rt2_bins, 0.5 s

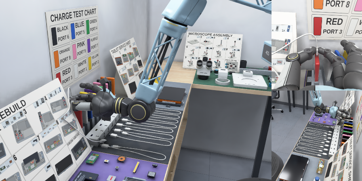R 946 153 179, 96 -27 -3, -27 -96 -2, 0, tips 0 -12 173, 30 86 178, 0 11 176, -30 64 179. Base. Camera 640 1054 574, 7 -93 -36, -100 -8 1

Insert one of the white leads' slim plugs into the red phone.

0 128 128 124 128 128 128 255 128 128 128 128 128 128 128 128 128 128 128 128 128 128 128
